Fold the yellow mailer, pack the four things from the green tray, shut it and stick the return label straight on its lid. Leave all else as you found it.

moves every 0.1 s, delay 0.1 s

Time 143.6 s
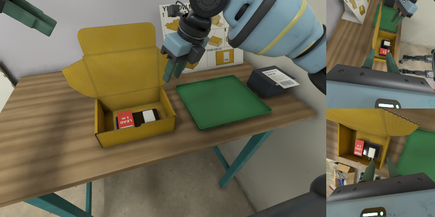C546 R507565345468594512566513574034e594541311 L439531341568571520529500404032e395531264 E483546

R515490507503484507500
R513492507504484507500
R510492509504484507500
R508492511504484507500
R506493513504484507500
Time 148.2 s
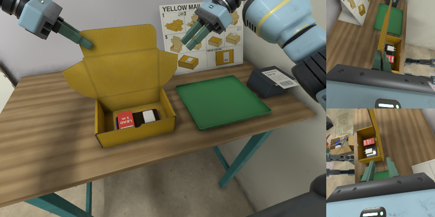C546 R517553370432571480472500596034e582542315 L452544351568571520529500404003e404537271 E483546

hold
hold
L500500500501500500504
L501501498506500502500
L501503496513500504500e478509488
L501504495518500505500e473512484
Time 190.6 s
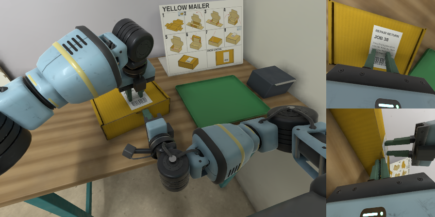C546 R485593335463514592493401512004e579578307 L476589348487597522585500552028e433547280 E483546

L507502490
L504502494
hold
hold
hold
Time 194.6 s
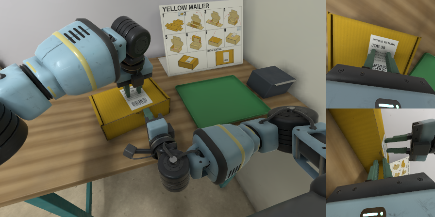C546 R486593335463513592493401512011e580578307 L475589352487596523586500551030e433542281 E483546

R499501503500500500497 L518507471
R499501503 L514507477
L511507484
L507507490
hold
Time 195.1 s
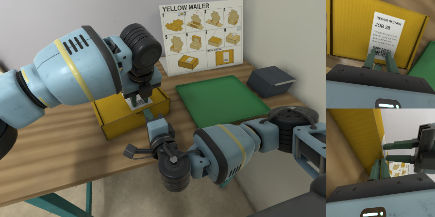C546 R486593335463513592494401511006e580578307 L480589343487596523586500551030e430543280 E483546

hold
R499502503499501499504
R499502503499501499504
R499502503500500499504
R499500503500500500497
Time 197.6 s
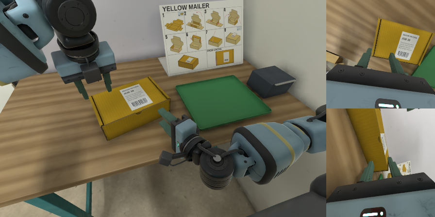C546 R498592329444513582493401512041e603570302 L455568331488597520586500551050e405533271 E483546

hold
hold
hold
hold
hold
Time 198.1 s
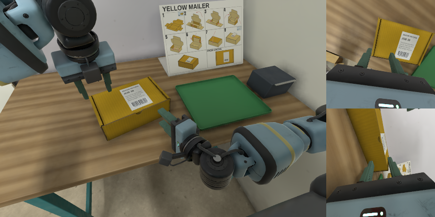C546 R498592329444513582493401512041e603570302 L455568331488597520586500551050e405533271 E483546

done
